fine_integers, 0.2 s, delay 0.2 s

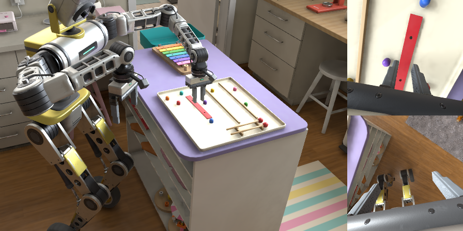R 363 -176 1018, 0 0 -100, 0 -100 0, 110. L 466 283 825, 6 -6 -100, -64 -77 0, 28. Base. Camera 902 -1056 1719, -31 76 -58, 92 40 2
36348,-17557,101846,-31411,0,2,11000,46585,28307,82507,29231,-10577,1237,2804,0,0,0

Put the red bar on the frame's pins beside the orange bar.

36344,-17565,101839,-31411,2,6,11000,46438,28301,80000,29235,-10570,1244,3704,-14,0,0
